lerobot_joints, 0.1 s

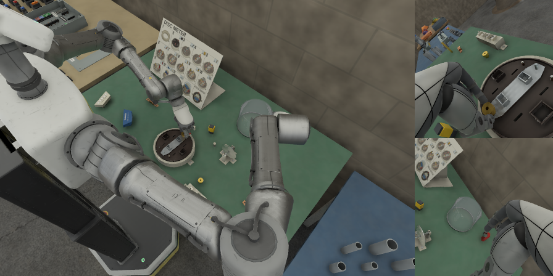R joints 32 106 -41 126 93 -36 7, 525 -439 312, 0 0 -100, 87 50 0, 54, tips 11 2 134, 16 99 135, 7 47 80, -11 43 71. L joints 62 32 -89 114 66 -42 -8, 431 -79 70, 0 2 -100, 24 97 1, 10, tips 16 -33 133, 16 -71 135, 7 -47 69, -11 -46 60. Torso joints 873. Base. Camera 28 -598 1044, 40 36 -84, 68 -73 1
{"right_j1.pos": 32.2, "right_j2.pos": 105.6, "right_j3.pos": -41.3, "right_j4.pos": 126.2, "right_j5.pos": 93.3, "right_j6.pos": -36.4, "right_j7.pos": 7.3, "right_grip.pos": 52, "right_thumb_x.pos": 10.7, "right_thumb_y.pos": 2.4, "right_thumb_z.pos": 133.6, "right_index_x.pos": 16.4, "right_index_y.pos": 99.2, "right_index_z.pos": 135.4, "right_middle_x.pos": 6.9, "right_middle_y.pos": 46.7, "right_middle_z.pos": 80.2, "right_ring_x.pos": -10.8, "right_ring_y.pos": 43.4, "right_ring_z.pos": 70.9, "left_j1.pos": 62.4, "left_j2.pos": 31.8, "left_j3.pos": -89.1, "left_j4.pos": 114.4, "left_j5.pos": 65.6, "left_j6.pos": -42.2, "left_j7.pos": -7.8, "left_grip.pos": 10, "left_thumb_x.pos": 15.7, "left_thumb_y.pos": -32.9, "left_thumb_z.pos": 133.2, "left_index_x.pos": 16.4, "left_index_y.pos": -71.1, "left_index_z.pos": 134.8, "left_middle_x.pos": 6.9, "left_middle_y.pos": -47.5, "left_middle_z.pos": 68.5, "left_ring_x.pos": -10.5, "left_ring_y.pos": -46.1, "left_ring_z.pos": 59.9, "t1.pos": 873.3, "forward.pos": 0.0, "left.pos": 0.0, "turn_left.pos": 0.0}

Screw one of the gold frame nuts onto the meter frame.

{"right_j1.pos": 32.2, "right_j2.pos": 105.7, "right_j3.pos": -41.3, "right_j4.pos": 126.2, "right_j5.pos": 93.3, "right_j6.pos": -36.3, "right_j7.pos": 7.2, "right_grip.pos": 53, "right_thumb_x.pos": 10.7, "right_thumb_y.pos": 2.3, "right_thumb_z.pos": 133.6, "right_index_x.pos": 16.4, "right_index_y.pos": 99.3, "right_index_z.pos": 135.4, "right_middle_x.pos": 6.9, "right_middle_y.pos": 47.1, "right_middle_z.pos": 80.0, "right_ring_x.pos": -10.8, "right_ring_y.pos": 43.5, "right_ring_z.pos": 70.3, "left_j1.pos": 48.4, "left_j2.pos": 30.9, "left_j3.pos": -82.7, "left_j4.pos": 119.3, "left_j5.pos": 34.6, "left_j6.pos": -54.1, "left_j7.pos": 25.6, "left_grip.pos": 9, "left_thumb_x.pos": 16.0, "left_thumb_y.pos": -33.5, "left_thumb_z.pos": 133.3, "left_index_x.pos": 16.5, "left_index_y.pos": -69.9, "left_index_z.pos": 134.9, "left_middle_x.pos": 6.9, "left_middle_y.pos": -48.3, "left_middle_z.pos": 67.8, "left_ring_x.pos": -11.0, "left_ring_y.pos": -46.5, "left_ring_z.pos": 60.0, "t1.pos": 873.3, "forward.pos": 0.0, "left.pos": 0.1, "turn_left.pos": 0.0}
